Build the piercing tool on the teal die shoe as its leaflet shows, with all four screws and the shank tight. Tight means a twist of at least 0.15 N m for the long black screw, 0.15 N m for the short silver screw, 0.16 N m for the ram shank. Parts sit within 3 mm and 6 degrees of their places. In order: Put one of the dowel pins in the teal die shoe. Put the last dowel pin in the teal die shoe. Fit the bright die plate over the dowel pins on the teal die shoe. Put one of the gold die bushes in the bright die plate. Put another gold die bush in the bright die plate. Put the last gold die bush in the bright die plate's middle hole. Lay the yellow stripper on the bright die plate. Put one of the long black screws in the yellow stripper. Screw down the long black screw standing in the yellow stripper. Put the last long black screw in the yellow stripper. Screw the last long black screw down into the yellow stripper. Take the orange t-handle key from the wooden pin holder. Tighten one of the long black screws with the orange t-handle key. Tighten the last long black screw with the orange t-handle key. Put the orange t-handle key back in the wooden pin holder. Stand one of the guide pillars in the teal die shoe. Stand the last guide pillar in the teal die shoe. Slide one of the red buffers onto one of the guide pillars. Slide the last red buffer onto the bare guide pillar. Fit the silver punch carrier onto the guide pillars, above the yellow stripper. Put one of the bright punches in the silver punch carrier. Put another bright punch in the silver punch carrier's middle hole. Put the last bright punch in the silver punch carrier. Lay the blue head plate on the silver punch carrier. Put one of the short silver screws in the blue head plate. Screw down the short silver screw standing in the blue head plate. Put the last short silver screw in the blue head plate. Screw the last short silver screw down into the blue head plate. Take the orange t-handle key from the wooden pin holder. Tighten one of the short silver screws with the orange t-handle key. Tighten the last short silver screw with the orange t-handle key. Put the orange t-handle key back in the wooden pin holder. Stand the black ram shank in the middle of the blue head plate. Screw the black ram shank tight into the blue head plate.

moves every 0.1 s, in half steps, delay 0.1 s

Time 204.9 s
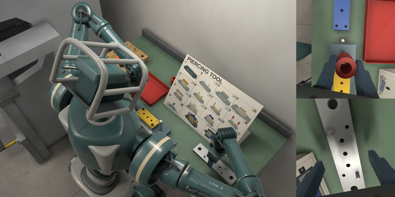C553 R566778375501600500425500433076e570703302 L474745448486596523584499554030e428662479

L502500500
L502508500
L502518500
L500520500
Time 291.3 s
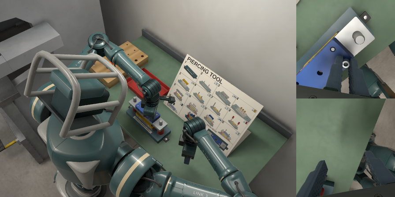C553 R533754371501600500470500405066e561693301 L496759419500600500458500409014e440691467

hold
hold
hold
hold
L500500500500454500500
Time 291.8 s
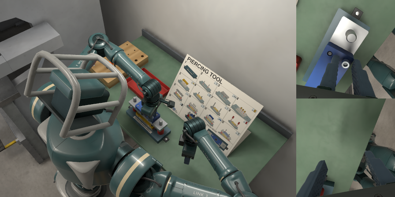C553 R533754371501600500470500405066e561693300 L496759419500600500450500413023e440691467

L500500500500408500500e500486498
L500500500500394498500
L500502500500394500500
L500500500500394500500
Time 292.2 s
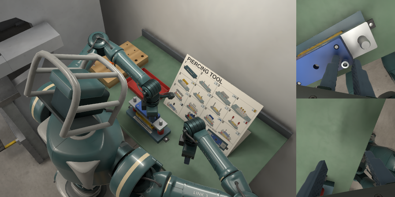C553 R533754371501600500470500405066e561693301 L496759419500600500523500403023e441689467

L500500500500394500500
L500500500500392498500
L500500502500392498500e500486496
L498500502500394500500
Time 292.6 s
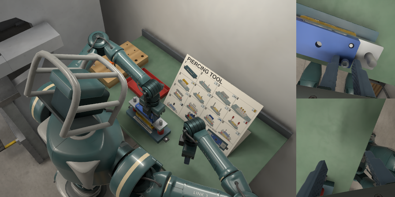C553 R533754371501600500470500405066e561693301 L496759419500600501587500451023e441687466

L500500500500394500500
L500500500500392500500
L500500500500392498500
L500500500500394498500e500486496
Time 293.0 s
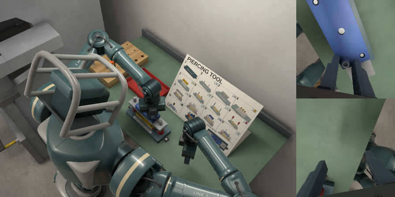C553 R533754371501600500470500405066e561693301 L496759419500600501595500531023e441685466

L500500500498394500500
L500500498498394500500
L500500500500392500500
L500500500502392498500
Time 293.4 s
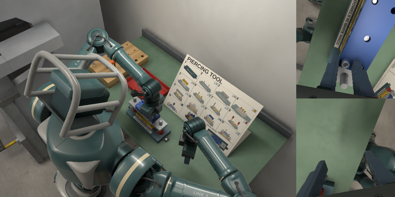C553 R533754371501600500470500405066e561693301 L496759419500600500543500590023e441683465

L500500500500394498500e503482492
L500500500500394500500
L500500500500392500500
L500500500500392498500
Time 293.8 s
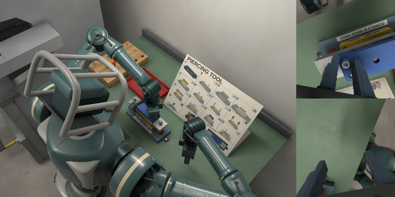C553 R533754371501600500470500405066e561693301 L496759419500600500463500593023e441679463

L500500500500394500500e501480492
L500500500500394500500
L500500500500394500500
L500500500500394500500
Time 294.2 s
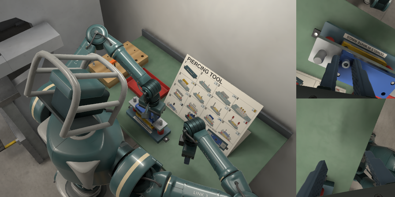C553 R533754371501600500470500405066e561693301 L496760419500600500407500536023e442675461

L500500502500392498500
L500500502500392498500e501474486
L500498500500400500500
L500500500500440500500
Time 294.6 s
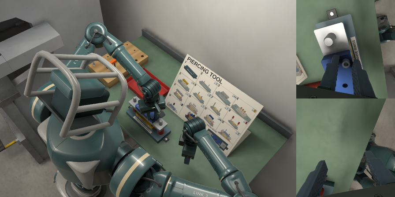C553 R533754371501600500470500405066e561693301 L496759419500600501409501458023e443670458

L500500500500480500500
hold
L500500500500500500477
hold
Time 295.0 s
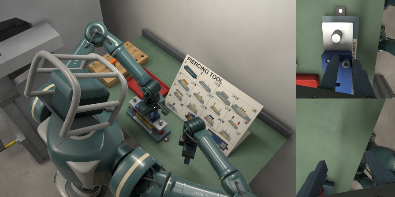C553 R533754371501600500470500405066e561693301 L496759419500600501414501450018e443669458

hold
hold
hold
hold
L500500500500546500500
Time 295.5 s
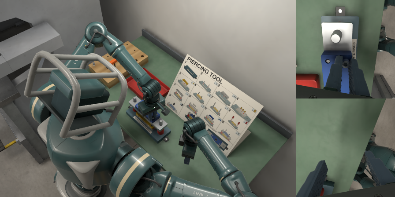C553 R533754371501600500470500405066e561693301 L496759419500600501413501450012e443669458

L500500500500592500500
L500500500500606500500
L500500500500606502500
L500500500500606502500
